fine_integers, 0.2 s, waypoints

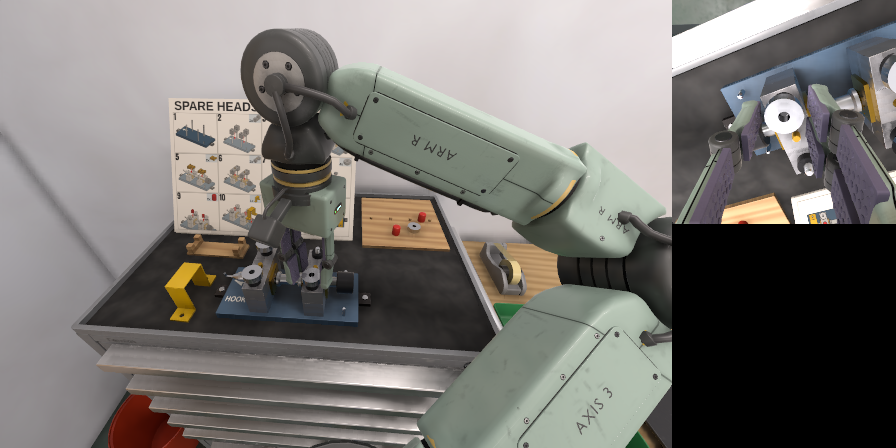R 494 59 1069, 0 0 -100, 36 93 0, 35. Base. Camera 242 6 1348, 79 5 -61, 7 -100 0
49420,5879,106904,5749,30861,-11,3511,0,0,0

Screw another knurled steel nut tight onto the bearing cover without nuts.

49420,5879,106904,5749,30861,-11,1813,-8,10,0
